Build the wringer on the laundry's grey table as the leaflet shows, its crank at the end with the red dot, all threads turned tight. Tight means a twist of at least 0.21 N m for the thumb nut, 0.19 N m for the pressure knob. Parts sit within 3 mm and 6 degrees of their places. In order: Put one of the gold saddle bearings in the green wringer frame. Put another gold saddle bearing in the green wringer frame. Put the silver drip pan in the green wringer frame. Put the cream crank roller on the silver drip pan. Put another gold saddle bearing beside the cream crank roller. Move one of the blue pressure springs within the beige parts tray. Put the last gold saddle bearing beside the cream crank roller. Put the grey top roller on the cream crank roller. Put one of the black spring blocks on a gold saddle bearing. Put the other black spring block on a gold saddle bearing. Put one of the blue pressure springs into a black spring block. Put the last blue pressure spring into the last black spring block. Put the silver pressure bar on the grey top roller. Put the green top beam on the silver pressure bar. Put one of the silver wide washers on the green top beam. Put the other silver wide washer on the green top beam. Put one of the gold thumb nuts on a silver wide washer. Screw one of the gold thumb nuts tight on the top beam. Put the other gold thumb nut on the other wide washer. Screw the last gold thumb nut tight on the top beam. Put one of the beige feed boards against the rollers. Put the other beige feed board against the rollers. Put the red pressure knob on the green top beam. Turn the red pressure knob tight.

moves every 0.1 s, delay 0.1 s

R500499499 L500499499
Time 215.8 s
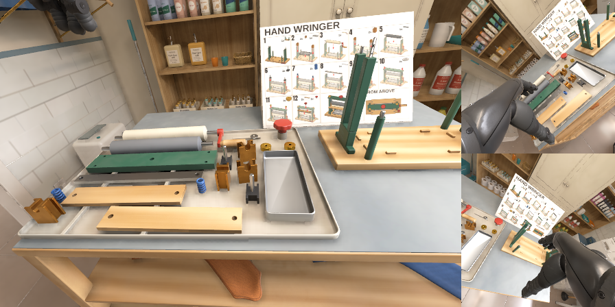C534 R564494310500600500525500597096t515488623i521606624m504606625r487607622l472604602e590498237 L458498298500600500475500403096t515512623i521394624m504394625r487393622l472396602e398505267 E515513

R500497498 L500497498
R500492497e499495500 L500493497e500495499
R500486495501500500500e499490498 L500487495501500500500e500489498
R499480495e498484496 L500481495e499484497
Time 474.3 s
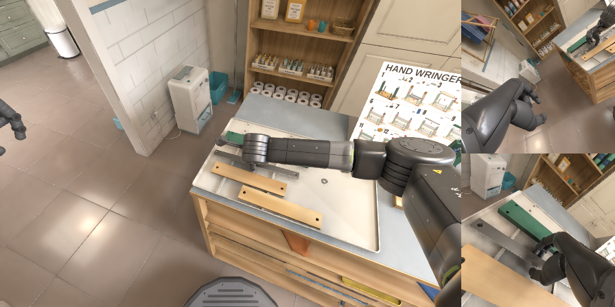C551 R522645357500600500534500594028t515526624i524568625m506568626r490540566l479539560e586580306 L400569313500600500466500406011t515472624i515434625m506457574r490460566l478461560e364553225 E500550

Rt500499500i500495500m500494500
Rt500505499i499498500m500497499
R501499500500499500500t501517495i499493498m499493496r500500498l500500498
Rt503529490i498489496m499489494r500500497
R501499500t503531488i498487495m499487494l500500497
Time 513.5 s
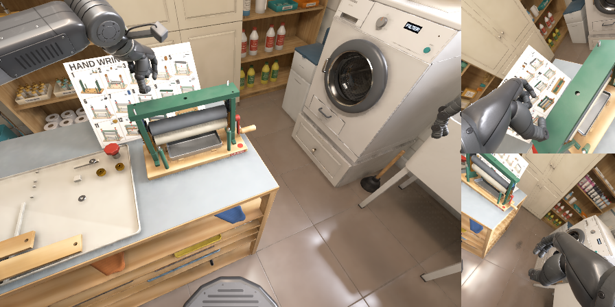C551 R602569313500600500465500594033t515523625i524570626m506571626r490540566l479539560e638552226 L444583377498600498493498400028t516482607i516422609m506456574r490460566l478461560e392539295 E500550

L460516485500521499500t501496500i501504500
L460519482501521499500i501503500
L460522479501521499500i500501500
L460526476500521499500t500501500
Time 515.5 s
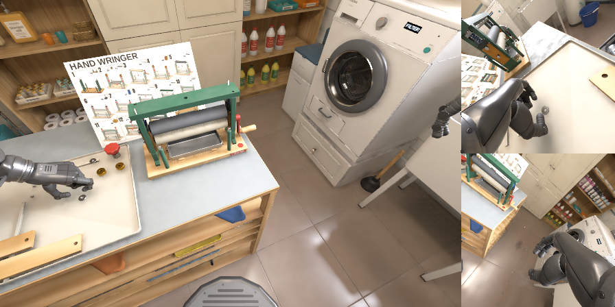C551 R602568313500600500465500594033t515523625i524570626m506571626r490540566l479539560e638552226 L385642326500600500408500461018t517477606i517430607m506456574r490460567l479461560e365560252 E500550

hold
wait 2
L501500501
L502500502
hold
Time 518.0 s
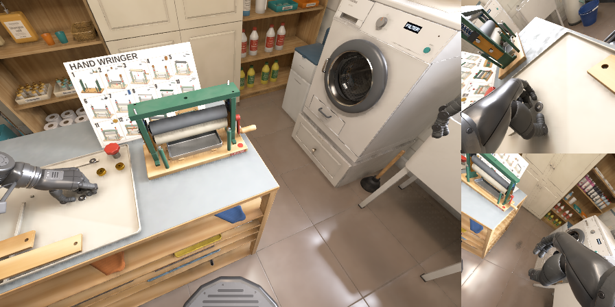C551 R602568313500600500465500594033t515523625i524570626m506571626r490540566l479539560e638552226 L384650326500600500408500461019t517477606i517429607m506456574r490460567l479461560e366563255 E500550

Li500500501
hold
Lt501495500i501505500
hold
L500501500i501505500
Li500505500
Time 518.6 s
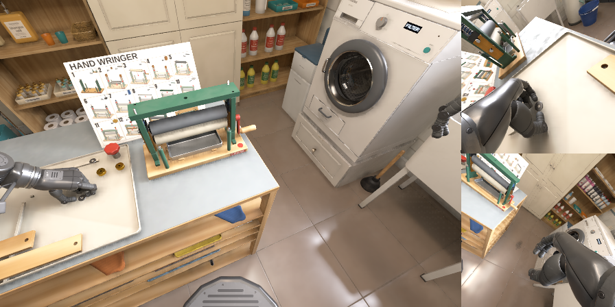C551 R602568313500600500465500594033t515523625i524570626m506571626r490540566l479539560e638552226 L384650326500600500408500461012t517472606i518434607m506456574r490460567l479461560e366563254 E500550

Lt500499500i500505500
Lt500499500i500504500
Lt500497500i500504500
Lt500496500i500504501
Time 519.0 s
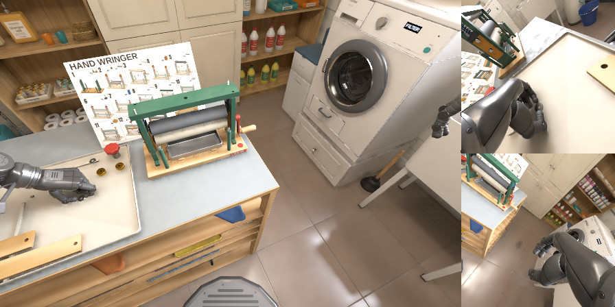C551 R602568313500600500465500594033t515523625i524570626m506571626r490540566l479539560e638552226 L384650326500600500408500461009t517471606i518438607m506456574r490460567l479461560e366563254 E500550

Lt500500499i500501500r500500499
Lt501497498i501503498m500500497r500500497l500499498
Ll500500497
Lt501496499i501504499m500500497r500500497
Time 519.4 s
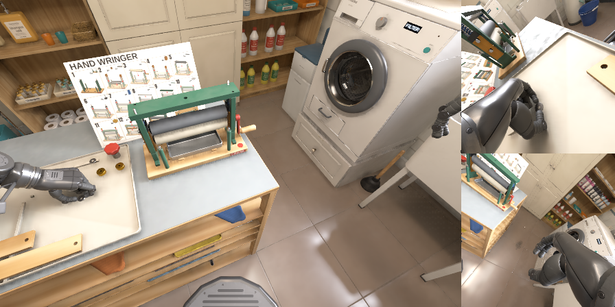C551 R602568313500600500465500594033t515523625i524570626m506571626r490540566l479539560e638552226 L384650326500600500408500461008t518470606i518438607m506456573r490460565l479461559e366563254 E500550

Lt500497499m500500497r500500497l501500497
Lm500500497r500500497
Li500505498m500500497r500500497l501499498
L500498501m500500497r500500497l500499498
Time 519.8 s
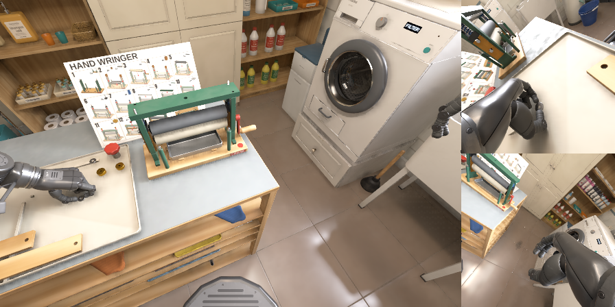C551 R602568313500600500465500594033t515523625i524570626m506571626r490540566l479539560e638552226 L384650326500600500408500461008t518470607i518438608m506456569r490460561l479461555e366563255 E500550

L500483501
L501465501m500500497r500499498l500499498
L505449503501499500500
L511443507
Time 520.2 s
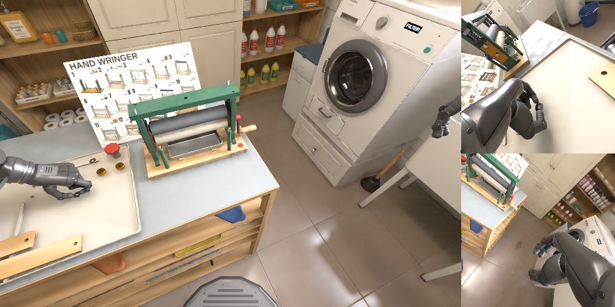C551 R602568313500600500465500594033t515523625i524570626m506571626r490540566l479539560e638552226 L384641326500600500408500461007t518470607i518438608m506456566r491459559l479460553e366561252 E500550

L519443512500498500500m500499499r499499499l500499499
L526446517499497500500
L532449520499496500500
L534452522500496500500
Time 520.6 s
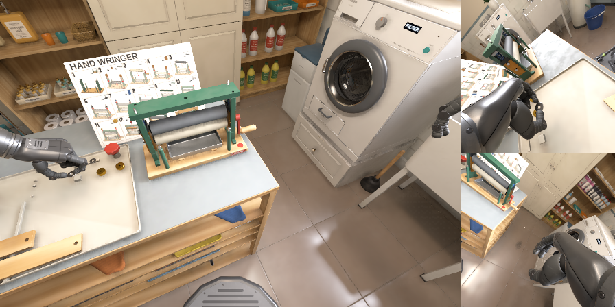C551 R602568313500600500465500594033t515523625i524570626m506571626r490540566l479539560e638552226 L392620331500600500409500458008t518470607i518438608m506455564r490458557l479458552e364556249 E500550

L536453523500495499500e503493517
L536455523500495499500
L539457524500495499500
L540460525500495500500
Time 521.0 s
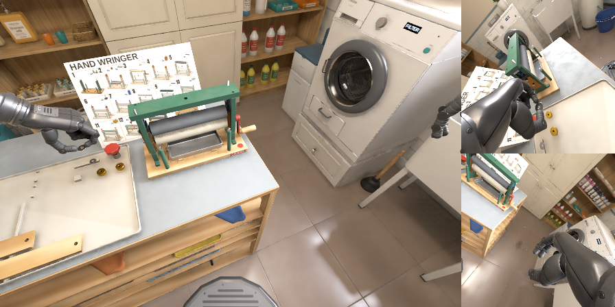C551 R602569313500600500465500594033t515523625i524570626m506571626r490540566l479539560e638552226 L406602339500600501412501452008t518470607i518438608m506455564r490458557l479458552e366554255 E500550

L542463527500495500500
L544466528500495500500
L546471529500494500500
L546477529500494500500e520489538
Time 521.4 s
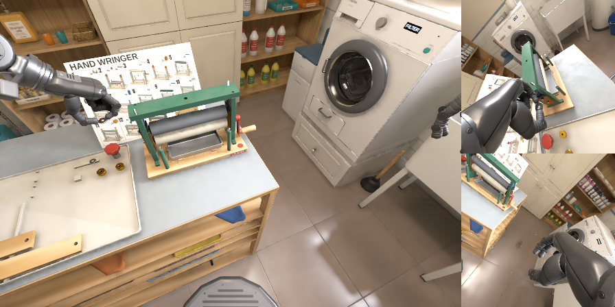C551 R602569313500600500465500594033t515523625i524570626m506571626r490540566l479539560e638552226 L425586351500600500416500445008t518470607i518438608m506455564r490458557l479458552e372551271 E500550

L538491524500495499500e518493531
L526506516500497499500e512499519
L512511508e505502508
L504505503501499500500
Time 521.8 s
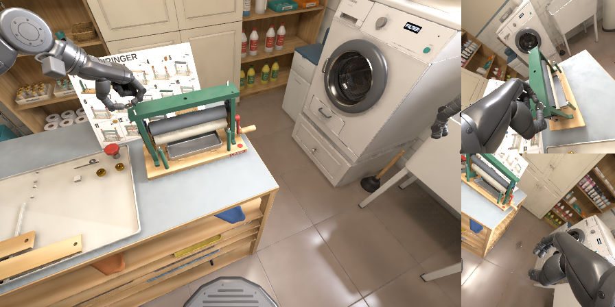C551 R602569313500600500465500594033t515523625i524570626m506571626r490540566l479539560e638552226 L436586358501600500419500441008t518470607i518438608m506455564r490458557l479458552e376549279 E500550

hold
hold
hold
hold
L499501501
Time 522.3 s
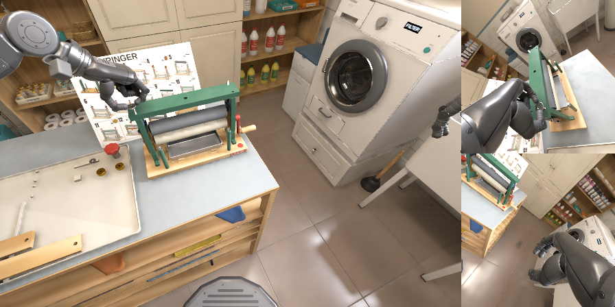C551 R602569313500600500465500594033t515523625i524570626m506571626r490540566l479539560e638552226 L436586359501600500419501441008t518470607i518438608m506455564r490458557l479458552e377549280 E500550

L499502502t499497498r500499500
L500502502499500501500
hold
L500502500
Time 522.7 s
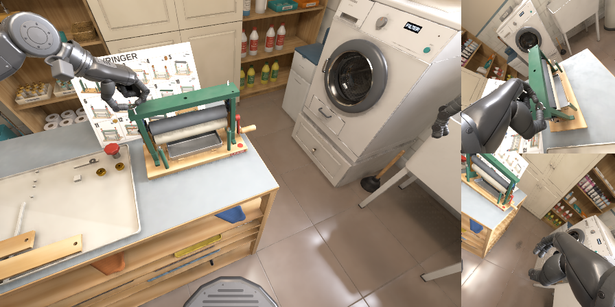C551 R602569313500600500465500594033t515523625i524570626m506571626r490540566l479539560e638552226 L437587359500600500419500441008t517470607i518438608m506455564r490458557l479458552e377549281 E500550

L499505499
L499507499
L499506500
hold
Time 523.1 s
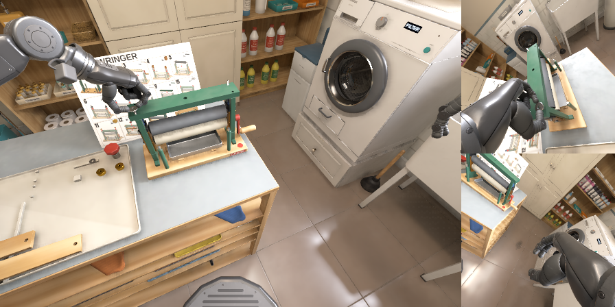C551 R602569313500600500465500594033t515523625i524570626m506571626r490540566l479539560e638552226 L436589359500600499419499441008t517470607i518438608m506455564r490458557l479458552e377550281 E500550

L499501500
hold
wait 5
L499502500
L499504500501500499500
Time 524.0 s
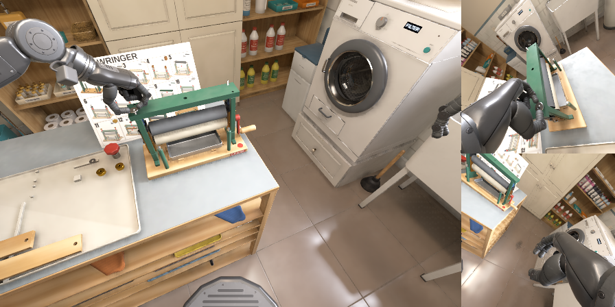C551 R602569313500600500465500594033t515523625i524570626m506571626r490540566l479539560e638552226 L436589359500600500419499441008t517470607i518438608m506455564r490458557l479458552e377550281 E500550

L499506499
L499505499
L499503500
hold
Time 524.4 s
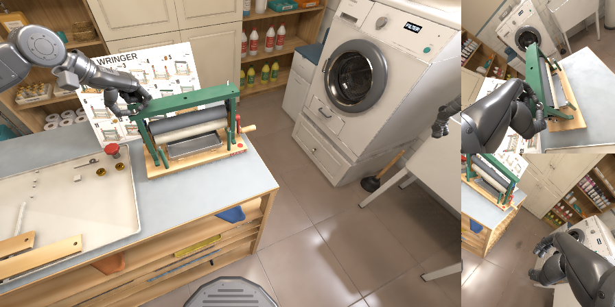C551 R602569313500600500465500594033t515523625i524570626m506571626r490540566l479539560e638552226 L436592359500600500419501441008t517470607i518438608m506455564r490458557l479458552e377551280 E500550

hold
hold
L499500500t500498499i501503499
Lt500501500i500501500
Li500499500
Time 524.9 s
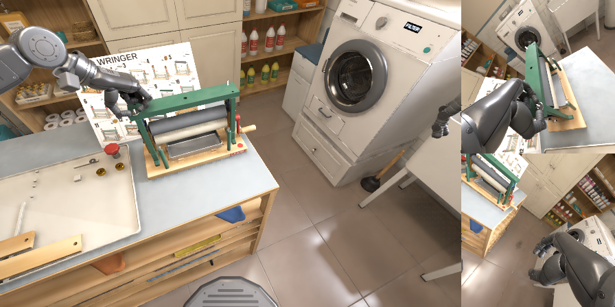C551 R602569313500600500465500594033t515523625i524570626m506571626r490540566l479539560e638552226 L436592359500600500419501441008t517470607i518438608m506455564r490458557l479458552e377551280 E500550

Lt500502500i500498500
Lt500503500i500497500
Lt500505500i499494499m500501504r500502503l500500502
Lt500503500i499495500m500500506r500502504l500500503
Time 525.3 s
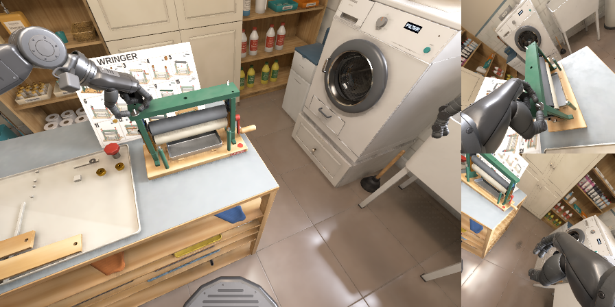C551 R602569313500600500465500594033t515523625i524570626m506571626r490540566l479539560e638552226 L436592359500600500419501441012t517472607i518436608m506455564r490458558l479458552e377551280 E500550

Li499497500m500500506r500502504l501502505
Li500499500m500500506r500502503l500501503
Lr500501503
Ll500500502
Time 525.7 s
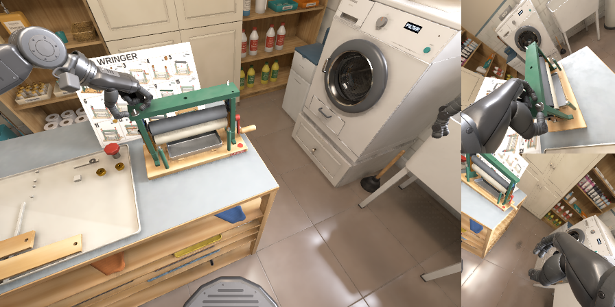C551 R602569313500600500465500594033t515523625i524570626m506571626r490540566l479539560e638552226 L436592359500600500419501441016t517475607i517432608m506456573r490461563l478460556e377551280 E500550

Lm500500501r500500502
Lr500499502
Ll500501501
hold
L499497500t500502500i500498500
L497485500l501500501
L492474500500498500500
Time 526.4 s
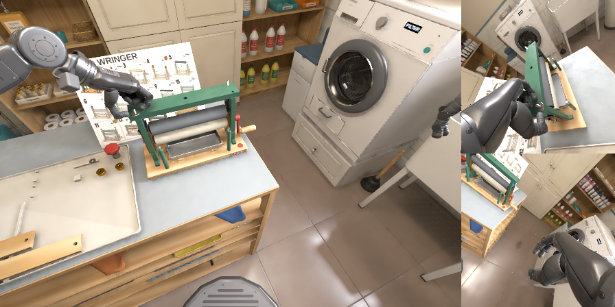C551 R602569313500600500465500594033t515523625i524570626m506571626r490540566l479539560e638552226 L436592359500600500419501441016t517475607i517431608m506456574r490460566l478461559e377551280 E500550

L475481501500493500500
L458500501500489500500
L448517501500486500500
L448524501500486500500e487505477
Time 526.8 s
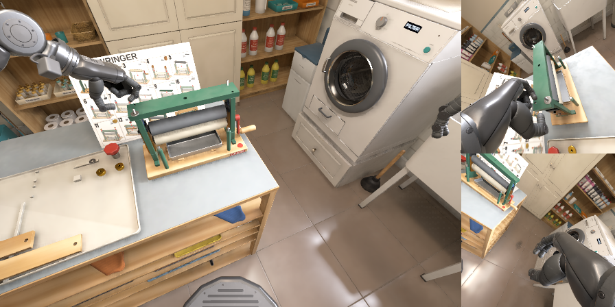C551 R602569313500600500465500594033t515523625i524570626m506571626r490540566l479539560e638552226 L428586359500600500424501435019t517477607i517429608m506456574r490460566l479461559e374550276 E500550

L451529502500487500500e490505481
L453532502500488500500
L456537502500488500500
L458538501500488500500
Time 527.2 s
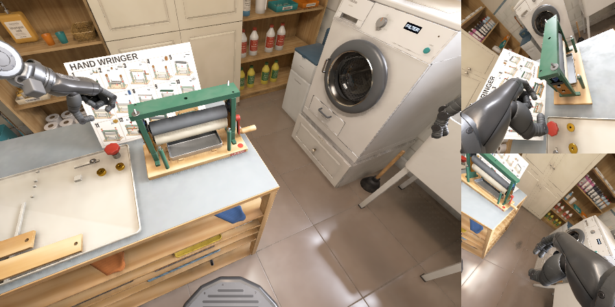C551 R602569313500600500465500594033t515523625i524570626m506571626r490540566l479539560e638552226 L409597360501600500437501422019t517477607i517429608m506456574r490460566l479461559e371553269 E500550

L460540501500489500500
L462542502500489500500
L464543502500490500500
L466544502500491501500
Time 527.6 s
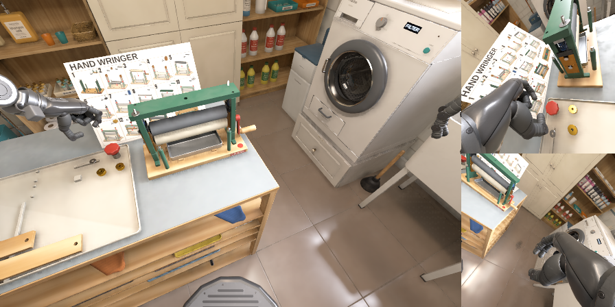C551 R602569313500600500465500594033t515523625i524570626m506571626r490540566l479539560e638552226 L393613361501600500450501414019t517477607i517429608m506456574r490460566l479461559e369557265 E500550

L468546501500491501500
L473546501500492500500e504512506
L482544501
L491538501501498501500
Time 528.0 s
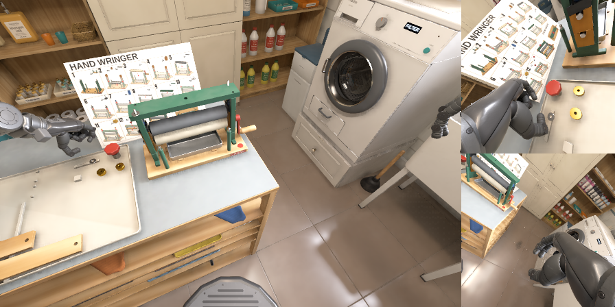C551 R602569313500600500465500594033t515523625i524570626m506571626r490540566l479539560e638552226 L380631361501600500460500408019t517477607i517429608m506456574r490460566l479461559e370562266 E500550

L498524500
L500509500
hold
hold
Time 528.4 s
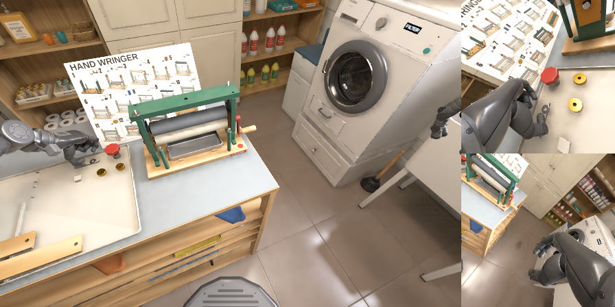C551 R602569313500600500465500594033t515523625i524570626m506571626r490540566l479539560e638552226 L378641361500600501462501407019t517477607i517429608m506456574r490460566l479461559e372566267 E500550

hold
hold
L501499500
hold
hold
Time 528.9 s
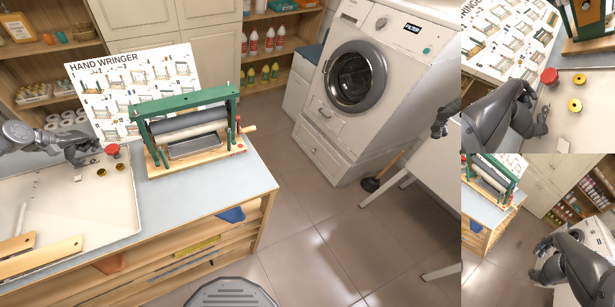C551 R602569313500600500465500594033t515523625i524570626m506571626r490540566l479539560e638552226 L378641361500600501462501407019t517477607i517429608m506456574r490460566l479461559e371566268 E500550

hold
L500507500
L499514500499499500500
L500519500
L500516500
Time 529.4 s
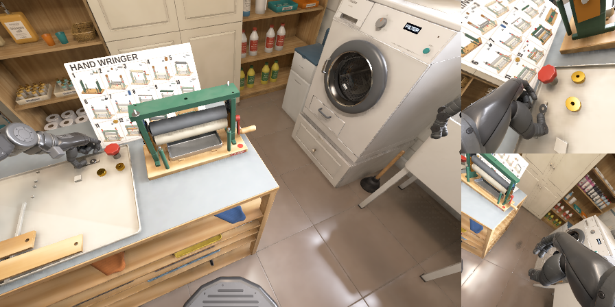C551 R602569313500600500465500594033t515523625i524570626m506571626r490540566l479539560e638552226 L378645361500600500463500407019t517477607i517429608m506456574r490460566l479461559e372567268 E500550

L500510499
hold
hold
Lt500497500i500503500
Lt500495500i500505500
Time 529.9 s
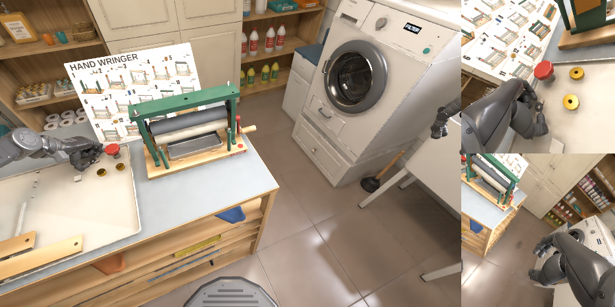C551 R602569313500600500465500594033t515523625i524570626m506571626r490540566l479539560e638552226 L378648361500600500463500407019t517477607i517429608m506456574r490460566l479461559e373569269 E500550

hold
Li500505500
Lt500498500i501505500
Li501505500
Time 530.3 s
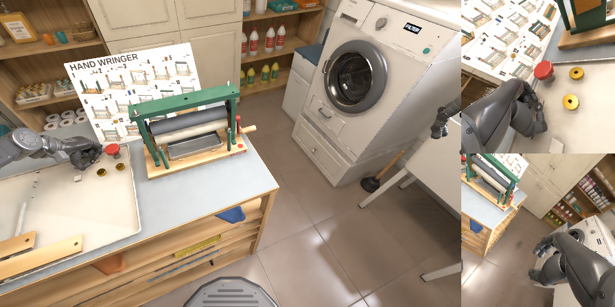C551 R602569313500600500465500594033t515523625i524570626m506571626r490540566l479539560e638552226 L378648361500600500463500407011t517472607i517435608m506456574r490460566l479461559e373569269 E500550

Lt500498500i500505500
Lt500497500i500503500
L500500500t500499499i500502499
Lt501497498i501503498m500500497r500500497l500500497
hold
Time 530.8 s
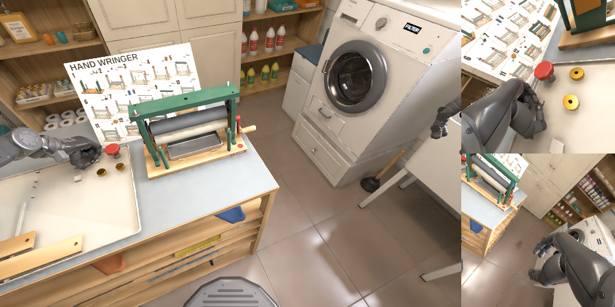C551 R602569313500600500465500594033t515523625i524570626m506571626r490540566l479539560e638552226 L378648361500600500463500407008t517470607i518439608m506456574r490460566l479461559e373569269 E500550

Lt501496498i501505498m500500497r500500497
Lt500496498m500500497r500500497l500500498
Lm500500497l501499498
Lm500500497r500500497l501499498
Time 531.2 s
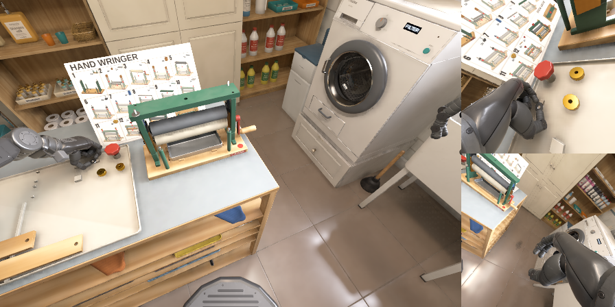C551 R602569313500600500465500594033t515523625i524570626m506571626r490540566l479539560e638552226 L378648361500600500463500407008t518470607i518438608m506456569r490460562l479460556e373569269 E500550

Li501506498m500500497r500499497l500499498
L500491501
L501474501m500500497l500499498
L506458506
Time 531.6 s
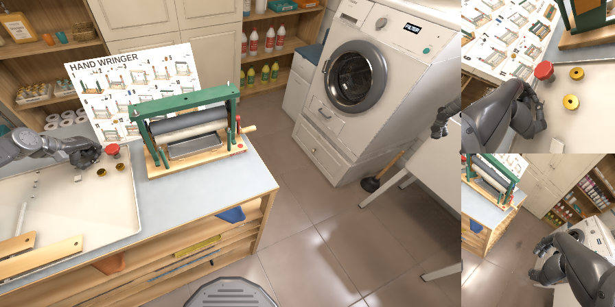C551 R602569313500600500465500594033t515523625i524570626m506571626r490540566l479539560e638552226 L378647361500600500463500407008t518470607i518438609m506456566r490459559l478459553e372568268 E500550

L516451514500498500500i501506497m500499499r500499499e497479501
L527454522500497500500e503481513
L534457528500496500500
L538460531500496500500
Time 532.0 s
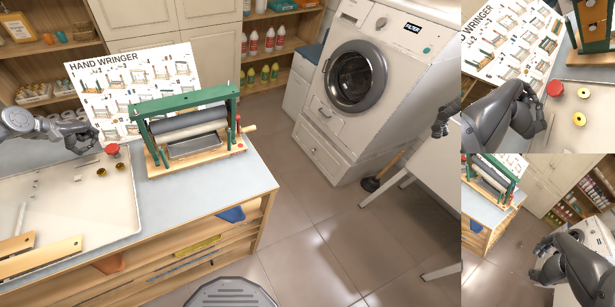C551 R602569313500600500465500594033t515523625i524570626m506571626r490540566l479539560e638552226 L384631366500600500465500406008t518470607i518438609m506455565r490459558l479459552e372562270 E500550

L539462531500495500500
L540462530500495500500
L541462529500495500500
L542464527500495500500e520484528
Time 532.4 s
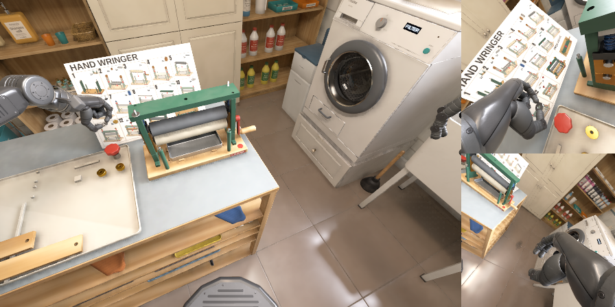C551 R602569313500600500465500594033t515523625i524570626m506571626r490540566l479539560e638552225 L400614379500600500471500404008t518470607i518438609m506455565r490458558l479458552e378556282 E500550

L544464527500495500500e523481528
L546466525500495500500
L547467523500494500500
L548469522500494500500
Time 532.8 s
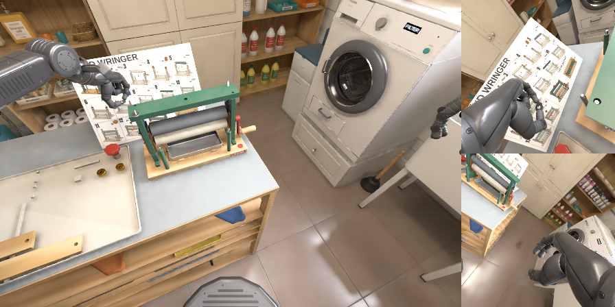C551 R602569313500600500465500594033t515523625i524570626m506571626r490540566l479539560e638552225 L415602388500600500477500403008t518470607i518438609m506455565r490458558l479458552e385551290 E500550

L550470520501494500500
L552472517501494500500e535482525
L554473514500494500500
L555476511500493500500
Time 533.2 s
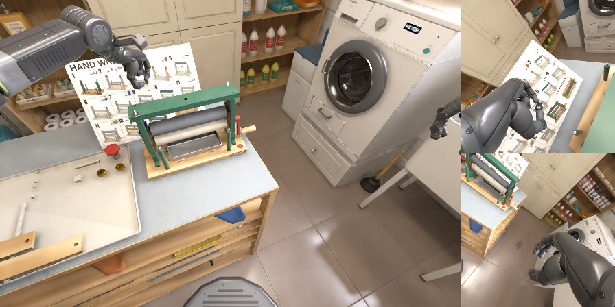C551 R602569313500600500465500594033t515523625i524570626m506571626r490540566l479539560e638552225 L435591396501600500485500401008t518470607i518438609m506455565r490458558l479458552e398545301 E500550

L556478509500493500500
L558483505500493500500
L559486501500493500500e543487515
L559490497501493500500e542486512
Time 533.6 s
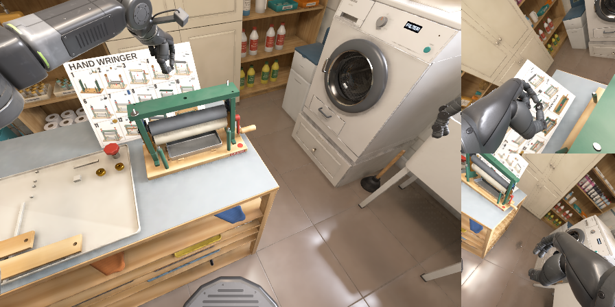C551 R602569313500600500465500594033t515523625i524570626m506571626r490540566l479539560e638552226 L457582400500600499495499400008t518470607i518438609m506455565r490458558l479458552e414539309 E500550

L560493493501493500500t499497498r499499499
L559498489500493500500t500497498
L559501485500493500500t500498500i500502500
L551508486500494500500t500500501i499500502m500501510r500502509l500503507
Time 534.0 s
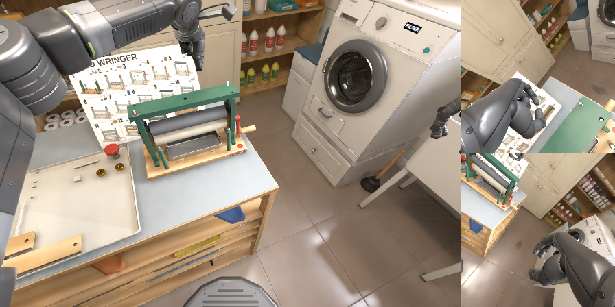C551 R602569313500600500465500594033t515523625i524570626m506571626r490540566l479539560e638552225 L481580398500600500504500400002t518467605i519444606m506455565r490458557l479458552e430535313 E500550

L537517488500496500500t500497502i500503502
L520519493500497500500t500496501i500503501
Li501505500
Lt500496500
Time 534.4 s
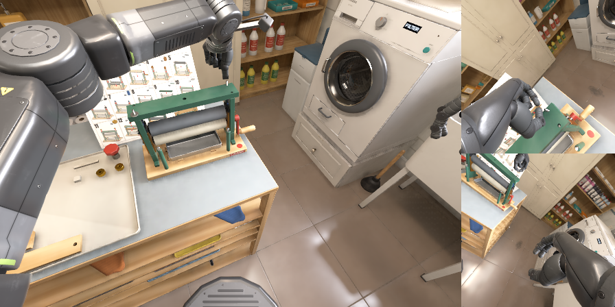C551 R601569313500600500465500594033t515523625i524570626m506571626r490540566l479539560e637552226 L496585394500600500511500401000t518464607i519446608m506456574r490460566l478461559e440537314 E500550

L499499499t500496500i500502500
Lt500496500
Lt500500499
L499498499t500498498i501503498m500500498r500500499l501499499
